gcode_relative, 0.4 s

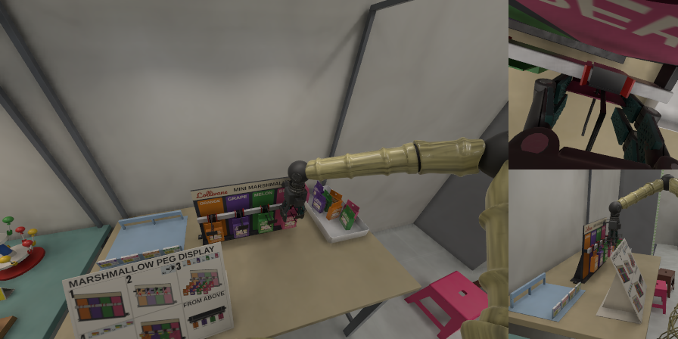R 671 -172 169, 0 0 -100, 23 -97 0, 69. Base. Camera 140 -1 760, 84 0 -55, 0 -100 0

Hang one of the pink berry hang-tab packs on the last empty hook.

G91 G1 X4.8 Y2.0 Z-1.4 A0.0 B0.0 C0.0 S66.9
